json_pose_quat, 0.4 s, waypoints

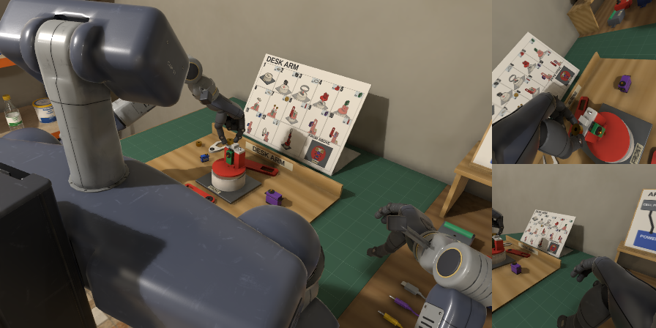R 382 -329 150, 29 53 -80, 94 -3 33, 68, tips 15 5 124, 24 89 125, 6 88 125, -10 40 66, -22 39 59. L 588 114 145, -1 2 -100, -68 73 3, 7, tips 16 -32 124, 15 -65 125, 7 -44 68, -10 -40 60, -22 -40 54. Base. Camera -221 -310 657, 76 35 -55, 43 -90 3
{"right": {"position": [0.382, -0.329, 0.150], "rotation": [0.078, -0.647, -0.692, -0.310], "gripper": 0.068, "thumb": [0.015, 0.005, 0.124], "index": [0.024, 0.089, 0.125], "middle": [0.006, 0.088, 0.125], "ring": [-0.010, 0.040, 0.066], "little": [-0.022, 0.039, 0.059]}, "left": {"position": [0.588, 0.114, 0.145], "rotation": [0.002, 0.367, -0.930, -0.013], "gripper": 0.007, "thumb": [0.016, -0.032, 0.124], "index": [0.015, -0.065, 0.125], "middle": [0.007, -0.044, 0.068], "ring": [-0.010, -0.040, 0.060], "little": [-0.022, -0.040, 0.054]}, "base": [0.000, 0.000, 0.000]}

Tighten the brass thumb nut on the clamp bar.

{"right": {"thumb": [0.015, 0.006, 0.124], "little": [-0.021, 0.039, 0.059]}, "left": {"position": [0.587, 0.113, 0.145], "rotation": [-0.003, 0.706, -0.708, -0.013], "gripper": 0.002, "thumb": [0.016, -0.038, 0.122], "index": [0.016, -0.061, 0.124], "middle": [0.006, -0.044, 0.074], "ring": [-0.010, -0.040, 0.065], "little": [-0.021, -0.039, 0.059]}}
